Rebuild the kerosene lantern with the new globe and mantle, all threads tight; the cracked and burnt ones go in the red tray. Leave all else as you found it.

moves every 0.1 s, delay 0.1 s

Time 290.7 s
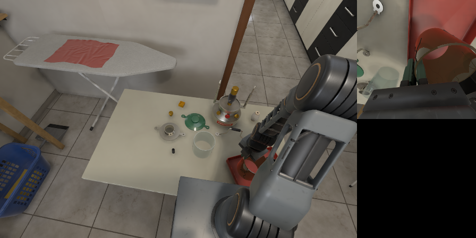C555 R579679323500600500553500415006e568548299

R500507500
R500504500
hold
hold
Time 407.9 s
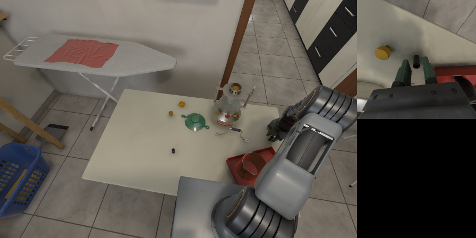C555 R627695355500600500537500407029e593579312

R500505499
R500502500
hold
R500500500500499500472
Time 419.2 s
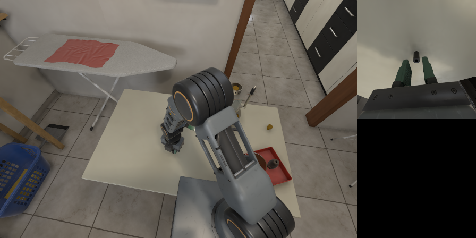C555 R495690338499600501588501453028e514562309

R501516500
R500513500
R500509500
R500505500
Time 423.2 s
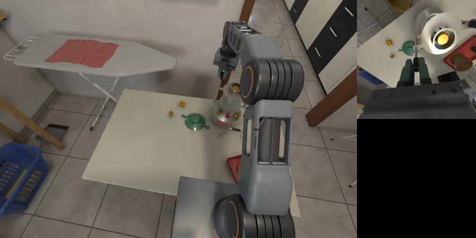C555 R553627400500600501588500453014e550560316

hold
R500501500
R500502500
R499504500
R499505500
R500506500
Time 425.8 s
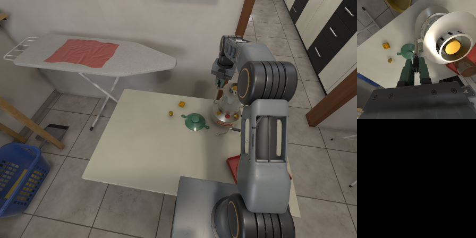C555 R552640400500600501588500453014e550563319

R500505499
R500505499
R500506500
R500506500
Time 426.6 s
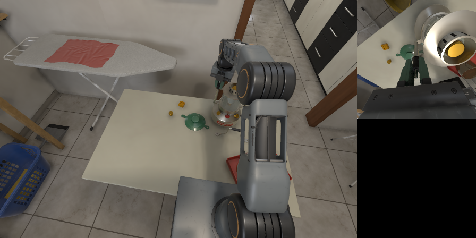C555 R552643400500600501588500453014e550564320

hold
hold
hold
R500500500500500500514
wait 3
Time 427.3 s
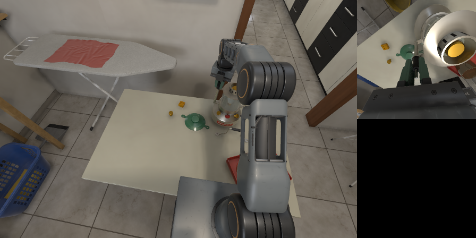C555 R552643400500600501588500453016e550564320

hold
hold
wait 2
R501491500
R501482500
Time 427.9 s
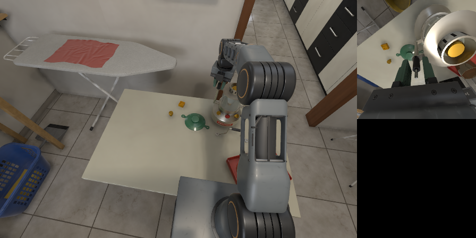C555 R552643400500600501588500453028e550564320

R500473500
R499471500500498500528
R496474499500490500500
R493482496500480500500
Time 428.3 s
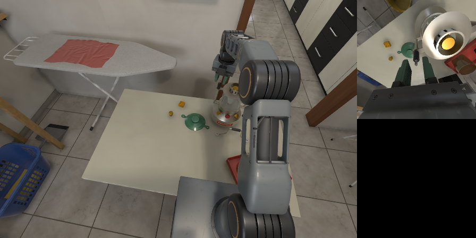C555 R552633400500600501589501454028e550561317

R487491492500470500500
R481497489500464500500
R477504487500463500500
R475511486500463500500
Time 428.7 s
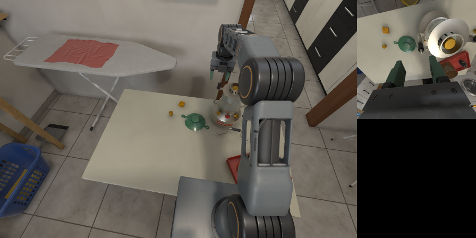C555 R547628397500600501600500492056e548558314

R474522485499464500500
R473531485499464500500
R475543486500465500500
R478551487500467500500
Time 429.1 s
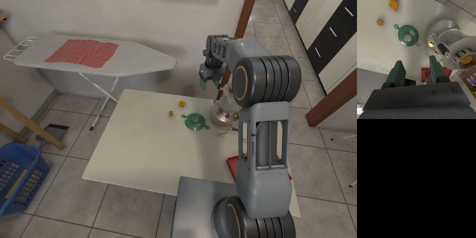C555 R536636391500600500590500544056e543556312

R483557489500470500500
R487560492500473500500
R491563494500479501500
R494562496500485501500
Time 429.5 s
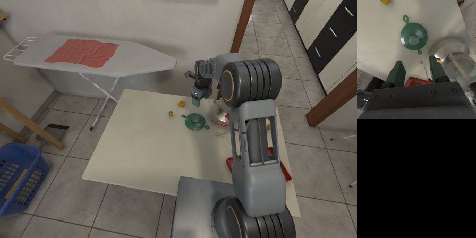C555 R528660386500600500562500578056e539562317

R497556498501491500500
R498546499
R499533499
R500521500
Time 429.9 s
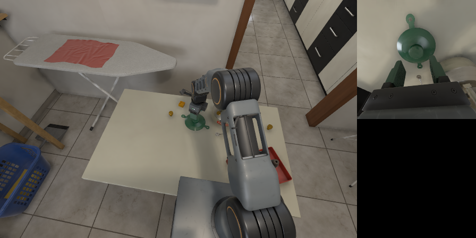C555 R527683385500600501549499587056e536574325

R501511500500500500500
R501506500
hold
hold
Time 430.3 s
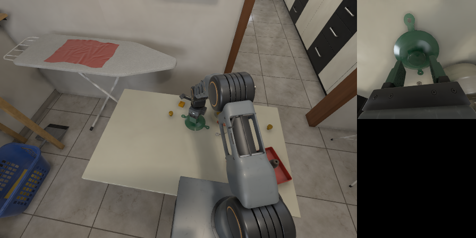C555 R527690385500600501549499587056e536579327

hold
R500500500
hold
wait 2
R500507500
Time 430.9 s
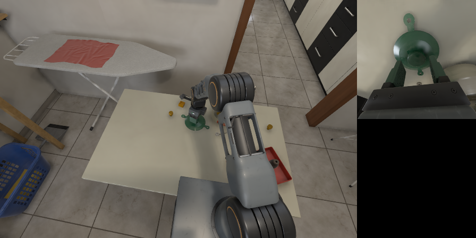C555 R527690385500600501549499587056e536579327

R500513500
R500515500
R500511499
R500507499
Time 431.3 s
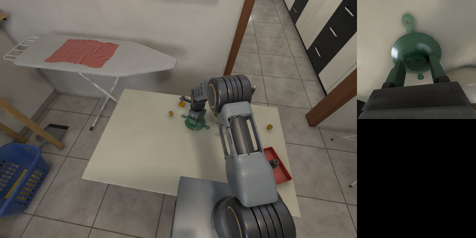C555 R527695385500600501549499587056e536582329

R500505500
hold
hold
R500499500500500500460
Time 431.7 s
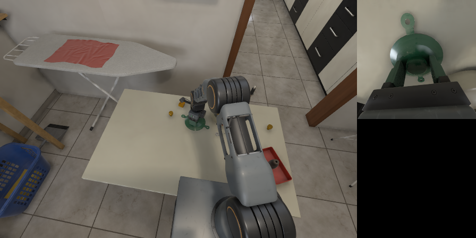C555 R527697385500600501549499587056e536584329

R500500500500500500460
R500500500500500500460
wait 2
R500500500500500500460
R500500500500500500490
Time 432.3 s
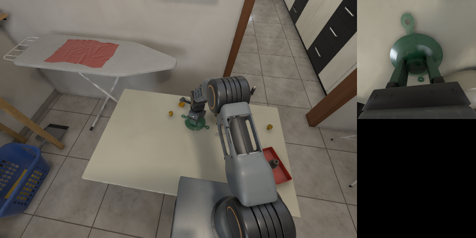C555 R527697385500600501549499587043e536584329

R500500500500500500490
R500500500500500500490
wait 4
R500494500
R500485500
R500468500
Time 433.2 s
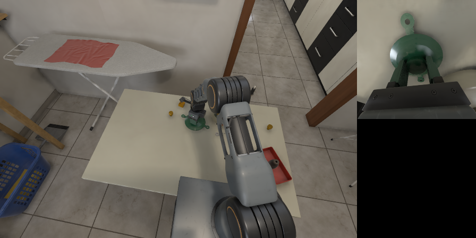C555 R527695385500600501549499587043e536583329

R500453500
R500441501
R500437500
R500435500
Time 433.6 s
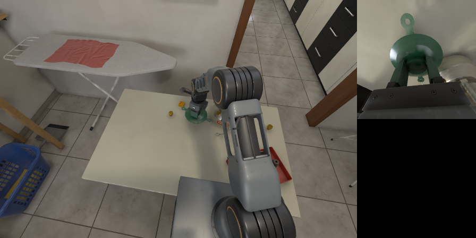C555 R527675385500600501549499587043e537571323

R501436500
R503440501499499500500
R506446502499498500500
R512451504500497500500
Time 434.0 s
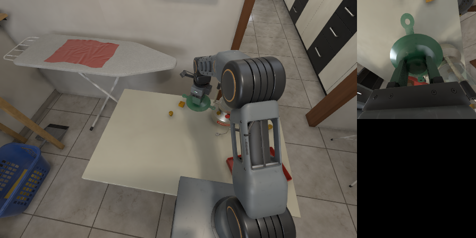C555 R527649385500600500549500587043e539558314

R518454505500495500500
R525459506500494500500
R531464508500494500500
R539470509500494500500
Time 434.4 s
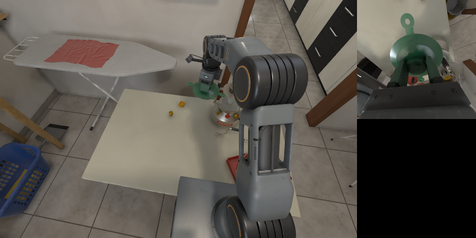C555 R536630387500600500542500591043e542552308

R545477510500494500500
R551485512500493500500
R553493513500492500500
R549501511500492500500
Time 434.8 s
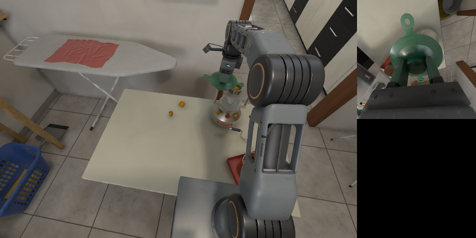C555 R556622392500600500533500594043e550552309

R542507509500492500500
R529510506500494499500
R516510504501496499500
R506508502
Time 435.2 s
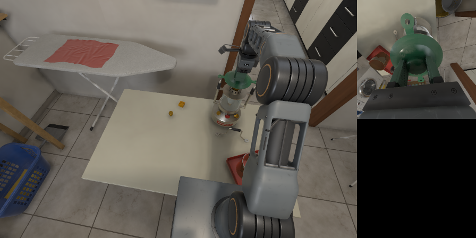C555 R571625395500600500523500597043e557557313

R502505500
R501503500
hold
hold
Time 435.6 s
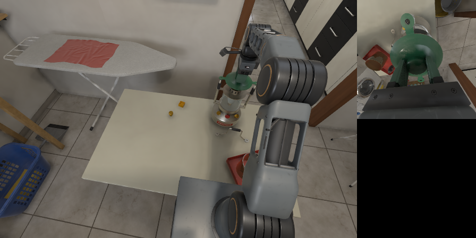C555 R572627395500600501522499597043e558558314

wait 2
R500500500
R500501500
R500503500
R500505499
R500505499
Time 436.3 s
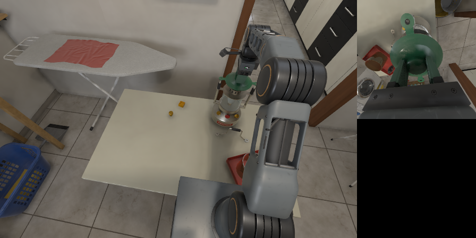C555 R572628395500600501522499597043e558558314

R500505500
R500505500
R500505500
R500505500
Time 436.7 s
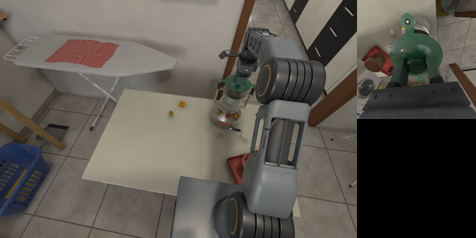C555 R572630395500600501522499597043e558559314

R500505500
R500506500
R500506500
R500506500
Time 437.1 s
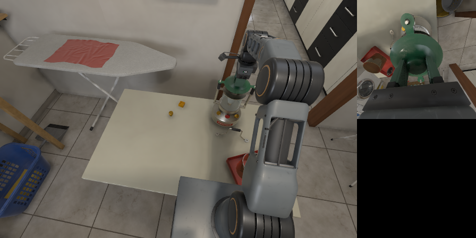C555 R572633395500600501522499597043e558559315

R500505500
R500505499
R500505499
R500499500
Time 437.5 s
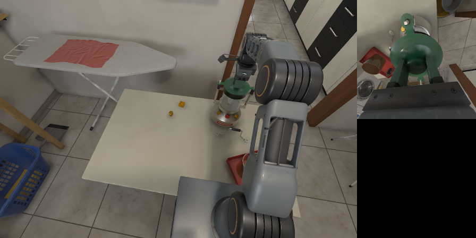C555 R572635395500600501522499597043e558560315

hold
hold
hold
hold
hold
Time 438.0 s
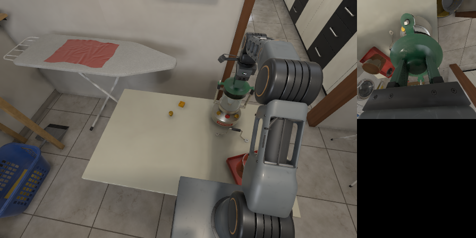C555 R572635395500600501522499597043e558560315

R500500499500500500513
hold
hold
hold
hold
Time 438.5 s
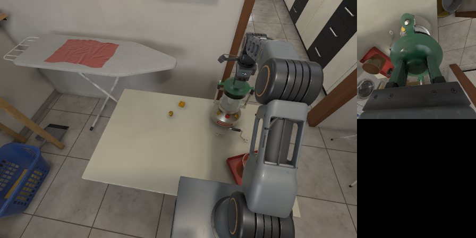C555 R572635395500600501522499597051e558560315

hold
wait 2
R500489500
R500478499500500501474
R501477489
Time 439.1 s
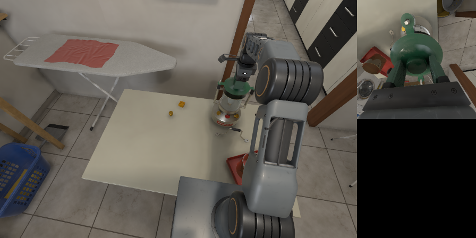C555 R572633395500600501522499597056e558559315

R503486476
R505498459499501500500
R506509446
R506521441
